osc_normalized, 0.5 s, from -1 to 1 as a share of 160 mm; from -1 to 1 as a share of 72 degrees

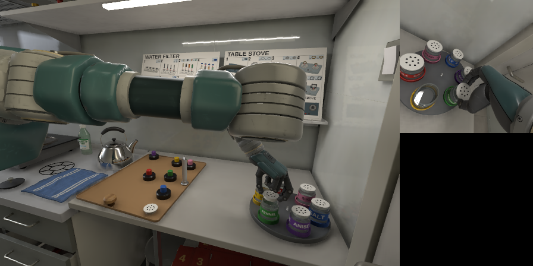R 395 -551 967, 0 0 -100, -26 -96 0, 42, tips 16 18 124, 24 75 125, 6 75 125, -10 42 57, -22 41 53. Base. Camera -174 -502 1303, 92 29 -27, 31 -95 0

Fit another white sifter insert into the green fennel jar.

[-0.005, 0.003, -0.050, 0.079, -0.025, 0.001, 0.43, 0.000, 0.000, 0.000, 0.000, 0.000, 0.000, 0.000, 0.000, 0.000, 0.000, 0.000, 0.000, 0.000, 0.000, 0.000, 0.000, 0.000, 0.000]
